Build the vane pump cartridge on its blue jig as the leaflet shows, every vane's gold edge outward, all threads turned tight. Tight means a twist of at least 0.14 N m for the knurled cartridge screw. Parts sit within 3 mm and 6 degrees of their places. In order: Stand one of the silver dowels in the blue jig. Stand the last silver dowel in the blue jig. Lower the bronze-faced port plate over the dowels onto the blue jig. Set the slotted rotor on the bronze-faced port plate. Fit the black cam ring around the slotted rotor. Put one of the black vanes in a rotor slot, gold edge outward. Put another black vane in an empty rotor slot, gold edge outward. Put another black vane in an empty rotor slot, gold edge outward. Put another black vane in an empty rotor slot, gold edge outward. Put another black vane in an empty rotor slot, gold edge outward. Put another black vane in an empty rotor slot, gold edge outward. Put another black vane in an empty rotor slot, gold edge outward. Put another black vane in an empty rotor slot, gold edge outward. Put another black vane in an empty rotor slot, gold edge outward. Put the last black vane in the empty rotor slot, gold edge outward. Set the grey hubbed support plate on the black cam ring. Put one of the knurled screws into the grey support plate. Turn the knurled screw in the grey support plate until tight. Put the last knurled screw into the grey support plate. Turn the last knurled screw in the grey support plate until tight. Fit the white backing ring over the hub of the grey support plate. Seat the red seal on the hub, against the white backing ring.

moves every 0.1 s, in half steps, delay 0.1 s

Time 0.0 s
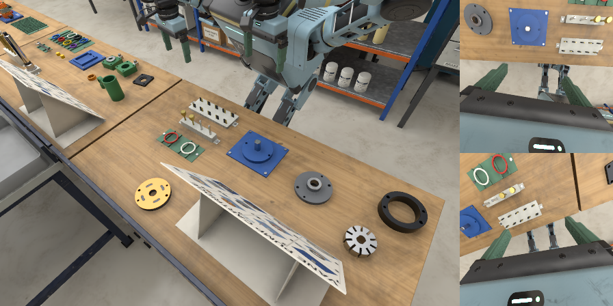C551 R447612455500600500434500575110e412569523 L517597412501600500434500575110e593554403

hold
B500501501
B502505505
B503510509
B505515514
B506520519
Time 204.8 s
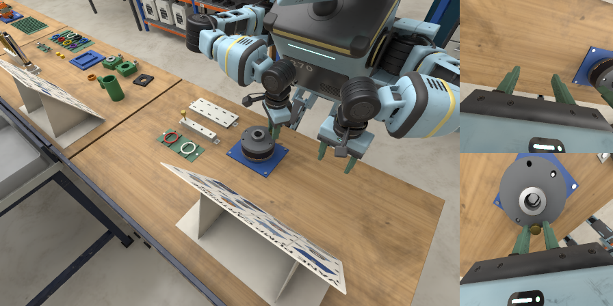C551 R526651391500600500476500597027e471590446 L561639349500600500422500563064e637593344

R500500500500394500500
R500500500501394502500e502510496
R500500500501394502500
R502500499502394499500
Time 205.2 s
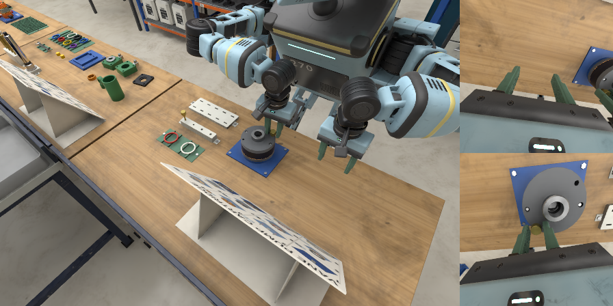C551 R526651391500600500409500542027e471593446 L561639349500600500422500563064e637593344

R500500500502396499500e497510497
R500500500500408500500
R500500500500432500473
R500500500500488500500
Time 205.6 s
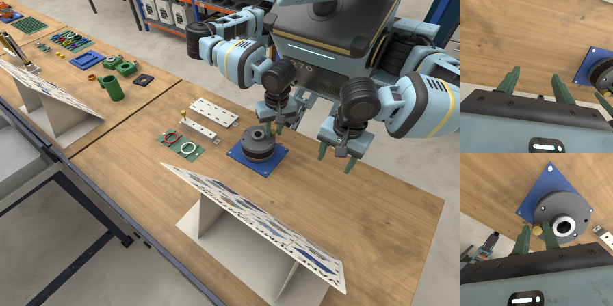C551 R526650391500600500404500472027e470595446 L561639349500600500422500563064e637593344

R500500500500542500500
R504500502500580500500e502488499
R504500502500600500500
R503500500500606500500
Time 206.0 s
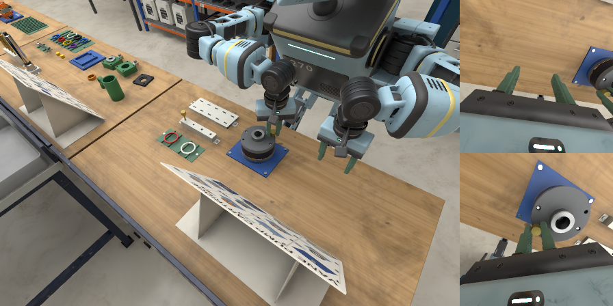C551 R525651391500600500400500506018e470595446 L561639349500600500422500563064e637593344

R501500502500608500500e504486499
R501500502500610500500
R501500502498608501500
R501500502498606501500e504482502
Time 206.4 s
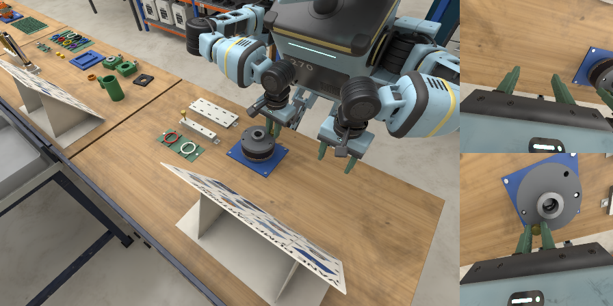C551 R525651391500600500428500569018e471592446 L561639349500600500422500563064e637592345

R503500503500608500500
R503500503500608500500
R503500503500606500500e506482500
R503500503500606500500
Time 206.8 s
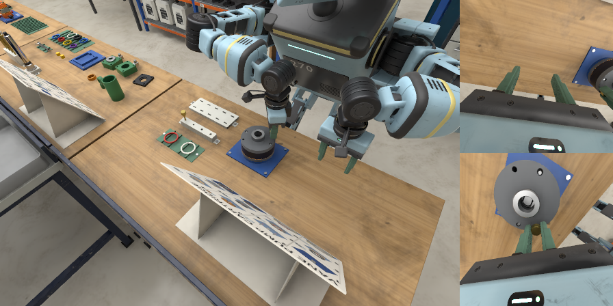C551 R525651391500600500509500600018e471589446 L561639349500600500422500563064e637593344

R503500503498606501500
R503500503498606501500e507478502
R503500503500608500500
R503500503500606500500
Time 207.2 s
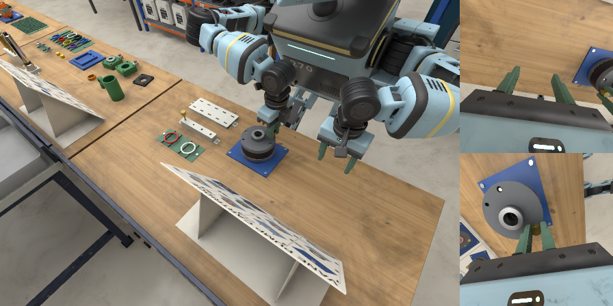C551 R525651391500600500577500563018e473585447 L561639349500600500422500563064e637593344

R503500503500606500500e508474504
R503500503498608501500
R503500503498608501500
R503500503500606500500
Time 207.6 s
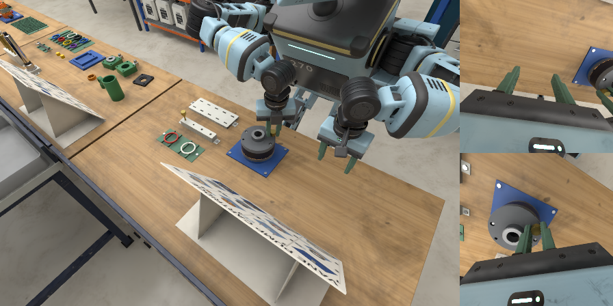C551 R525651391500600500599500488018e474580447 L561639349500600500422500563064e637593344

R503500503500606500500
R503500503500608500500e515470503
R503500503500606500500
R503500503500608500500
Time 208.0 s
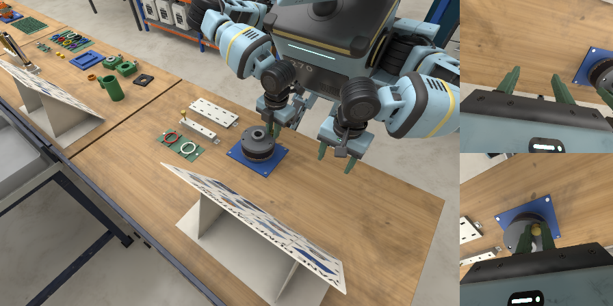C551 R525651391500600500562500421018e476575448 L561639349500600500422500563064e637593344

R504500502500608500500
R504500502500606500500
R504500502500604500500e524468503
R504500502498592501500
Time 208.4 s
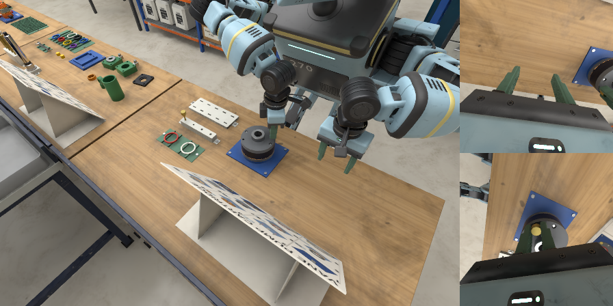C551 R525651391500600500487500401018e480570448 L561639349500600500422500563064e637593344

R504500502498572501500
R504500502500542500500
hold
hold
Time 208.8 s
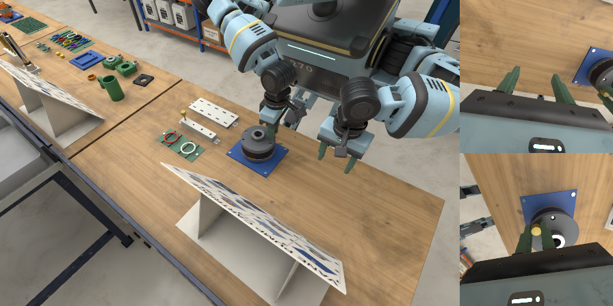C551 R525651391499600500446500416018e484565449 L561639349500600500422500563064e637593344

R500500500
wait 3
R503500500500470500510
R504500502500436500509
R501500502502412499500
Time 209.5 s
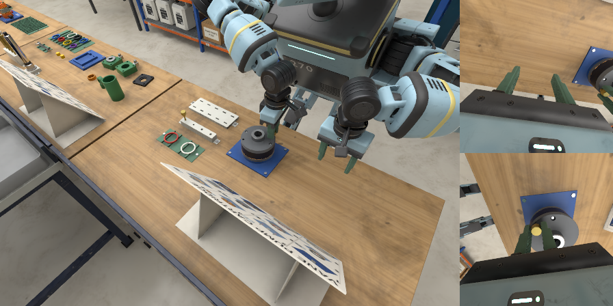C551 R525651391500600500453500412028e483566449 L561639349500600500422500563064e637593344

R500500500502398499500
R500502500500392500500
R500500500500390500500
R500500500500390500500
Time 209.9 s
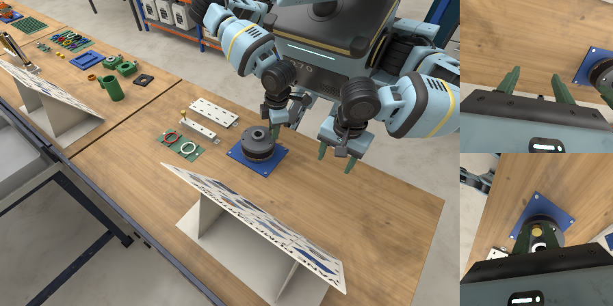C551 R526651391500600500524500403027e479572448 L561639349500600500422500563064e637593344

R500500500500390500500e487524497
R500502500500390500500
R500500500500388500500
R500500500500388500500
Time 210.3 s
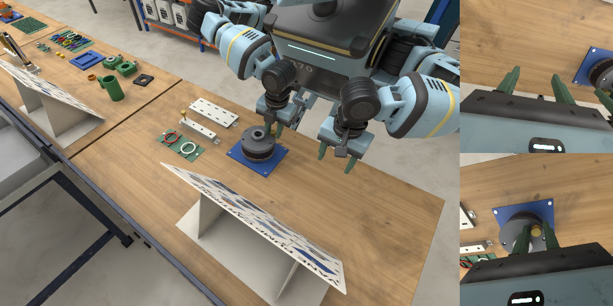C551 R526651391500600500588500452027e475578447 L561639349500600500422500563064e637594344

R500500500500390500500e493518498
R500500500500390500500
R500500500500390500500
R500502500501388502500
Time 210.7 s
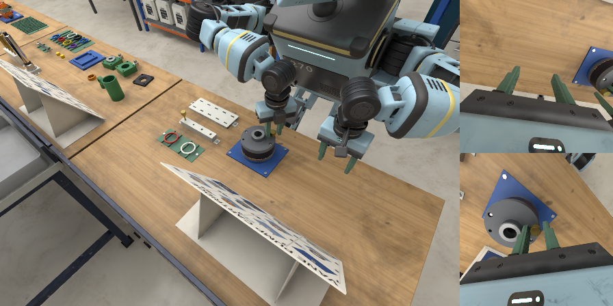C551 R526651391500600500597500522027e473583447 L561639349500600500422500563064e637594344

R500500500503388500500e496514498
R500500500502390499500
R500500500500390500500
R500502500500390500500
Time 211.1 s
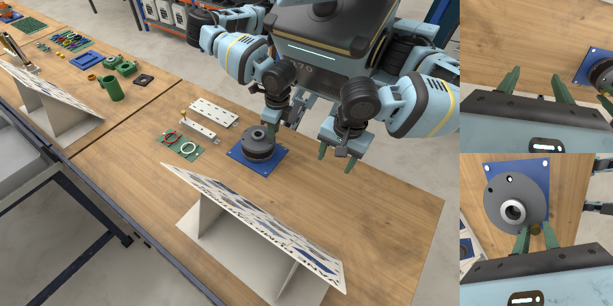C551 R526651391500600500539500592027e472587446 L561639349500600500422500563064e637594344

R500500500500388500500
R500500500500388500500e496510501
R500500500501390502500
R500500500501388502500
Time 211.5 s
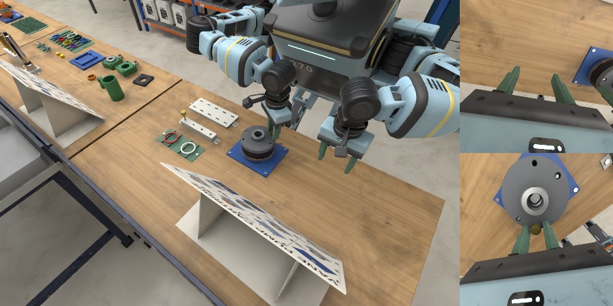C551 R526651391500600500469500595027e471591446 L561639349500600500422500563064e637594344

R500500500502388499500
R500500500502390499500
R500500500500392500500e500510497
R500500500501406502500
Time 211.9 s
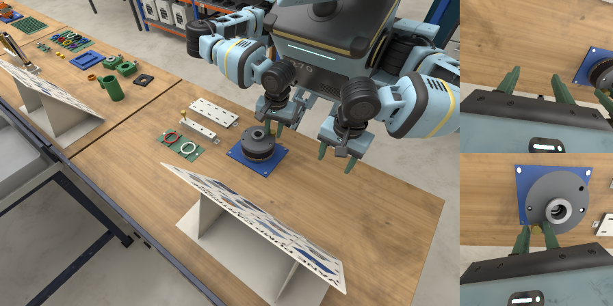C551 R526651391500600500405500531027e470595446 L561639349500600500422500563064e637594344

R500500500500430500473
R500500500500486500500
R503500500500544500500
R503500500500584500500e504488499
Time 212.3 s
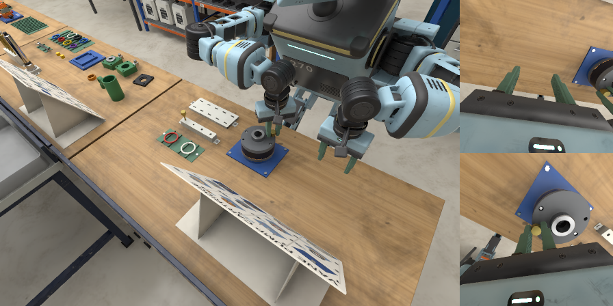C551 R525651391500600500402500482019e470596446 L561639349500600500422500563064e637593344

R503500500500604500500
R503500500500610500500
R503500500498610501500e501482504
R503500500498610501500
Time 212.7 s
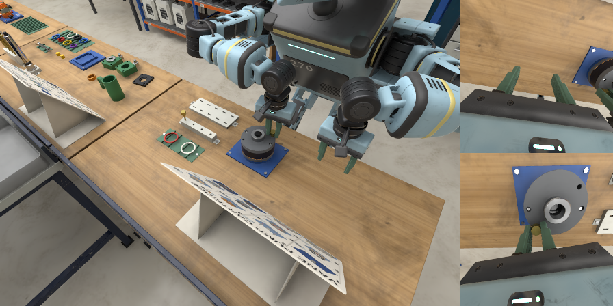C551 R525651391500600500415500553019e471594446 L561639349500600500422500563064e637593344

R501500502500612500500
R501500502500612500500
R501500502500610500500e504480502
R501500502498610501500
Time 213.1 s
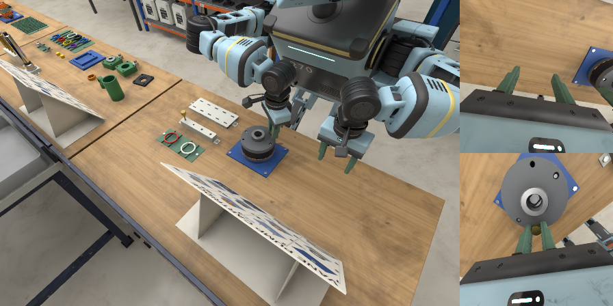C551 R525651391500600500482500598019e471590446 L561639349500600500422500563064e637594344

R501502502498612501500
R501500502500610500500
R503500503499610498500e504478505
R503500503497610500500
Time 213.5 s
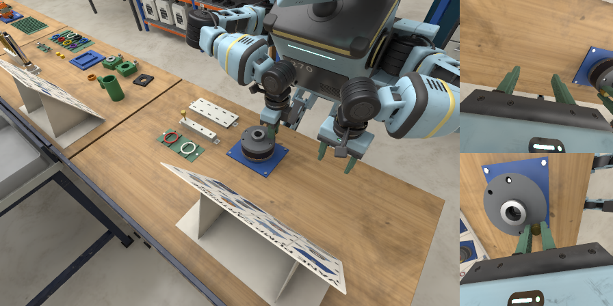C551 R525651391500600500552500585019e472587446 L561639349500600500422500563064e637594344

R503500503500610500500
R503500503500612500500
R503500503500612500500
R503500503500612500500e514470501
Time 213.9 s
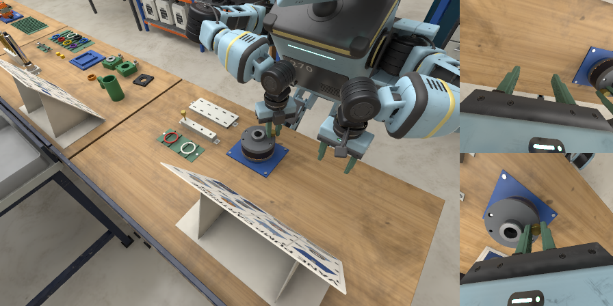C551 R525651391500600500600500509019e473582447 L561639349500600500422500563064e637594344

R503500503500606500500
R500500500500496500500
hold
hold
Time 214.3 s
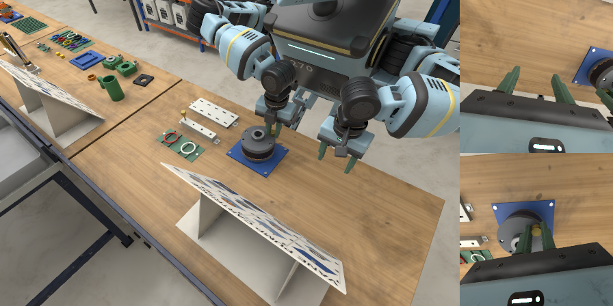C551 R525651391500600500592500461019e475579447 L561639349500600500422500563064e637593344

hold
hold
R502500499500508500500
R502500499500522500500
